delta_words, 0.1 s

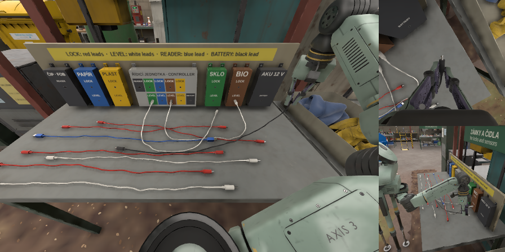R 396 249 429, 9 99 11, 82 -1 -57, 12. Base. Head 0 42. Camera 407, 0 67 74, 100 0 0

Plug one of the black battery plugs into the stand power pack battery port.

R left 4 down 4 away 25 tipaway 1 ccw 9 close 12 B500500500
